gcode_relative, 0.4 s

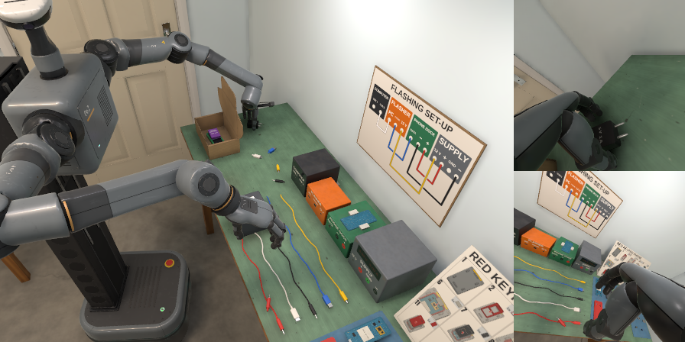R 561 -372 322, 1 0 -100, 100 -1 1, 59, tips 17 9 124, 27 85 125, 6 85 125, -16 85 121. L 581 498 22, 0 0 -100, 8 -100 0, 70, tips 17 -4 124, 27 -90 125, 6 -90 125, -16 -90 121. Base. Camera 542 -871 990, 3 73 -68, 100 -5 0

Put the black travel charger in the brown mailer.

T1 G91 G1 X0.0 Y0.0 Z0.0 A0.0 B0.0 C0.0 S59.3
T2 G91 G1 X-0.2 Y0.4 Z-10.2 A0.0 B0.0 C0.0 S70.0
